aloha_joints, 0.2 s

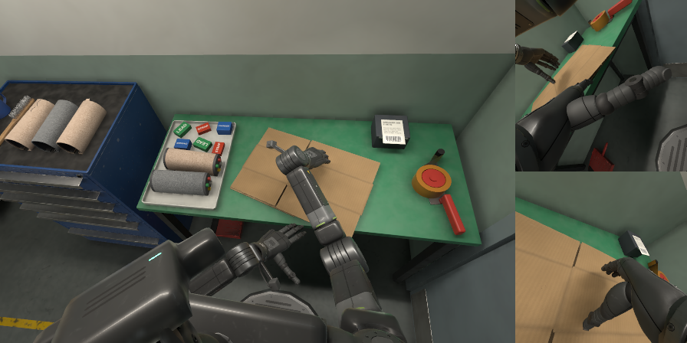R joints 42 -2 -34 70 -14 -88 64, 592 -93 65, 3 -2 -100, 83 -56 3, 96, tips 15 -12 123, 21 106 124, 4 106 125, -13 107 122, -28 104 102. L joints 0 14 -48 120 0 -69 14, 289 -27 5, 5 -4 -100, -78 62 -7, 96, tips 123 -15 40, 27 -143 98, 4 -153 102, -17 -141 102, -17 -40 55. Torso joints 333. Base. Camera 32 -105 945, 51 19 -84, 17 -98 -12
[0.007, 0.242, -0.845, 2.097, -0.006, -1.208, 0.245, 1.00, 0.123, -0.015, 0.040, 0.027, -0.143, 0.098, 0.004, -0.153, 0.102, -0.017, -0.141, 0.102, -0.017, -0.040, 0.055, 0.726, -0.027, -0.598, 1.221, -0.250, -1.543, 1.115, 1.00, 0.015, -0.012, 0.123, 0.021, 0.106, 0.124, 0.004, 0.106, 0.125, -0.013, 0.107, 0.122, -0.028, 0.104, 0.102, 0.333, 0.000, 0.000, 0.000]

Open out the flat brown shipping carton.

[0.013, 0.239, -0.843, 2.081, -0.002, -1.199, 0.244, 1.00, 0.123, -0.015, 0.040, 0.027, -0.143, 0.098, 0.004, -0.153, 0.101, -0.017, -0.141, 0.102, -0.017, -0.039, 0.055, 0.723, -0.021, -0.627, 1.193, -0.236, -1.512, 1.141, 1.00, 0.015, -0.012, 0.123, 0.021, 0.106, 0.124, 0.004, 0.106, 0.125, -0.013, 0.107, 0.122, -0.028, 0.104, 0.102, 0.334, 0.000, 0.000, 0.000]
